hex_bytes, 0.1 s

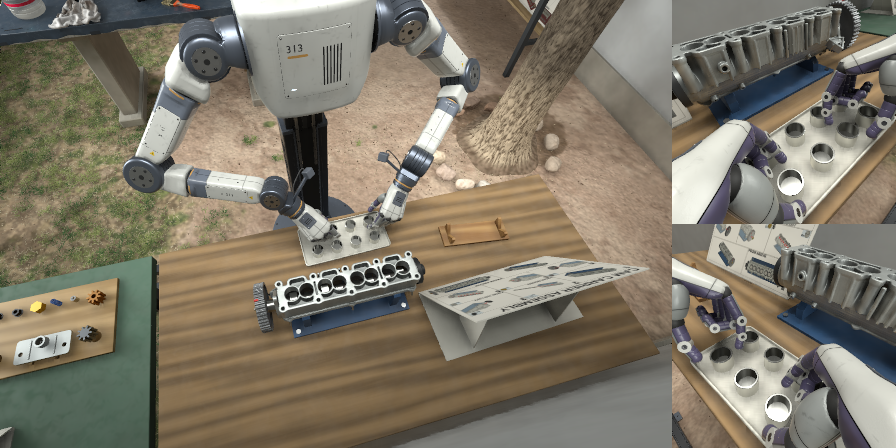R -5 908 499, 40 86 31, 61 0 -79, 30, tips 15 15 124, 15 78 125, 7 44 74, -10 40 66, -21 39 59. L 118 908 533, -50 87 6, 11 0 99, 29, tips 15 -16 124, 15 -77 125, 6 -43 74, -10 -40 66, -21 -39 59. Base. Camera 950, 1 87 49, 100 -1 0

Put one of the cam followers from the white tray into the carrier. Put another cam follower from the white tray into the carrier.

7ED7F982E800800800AF18008008008008008008008008008008008008008008007EB806826800800800B1A800800800800800800800800800800800800800800800800800800
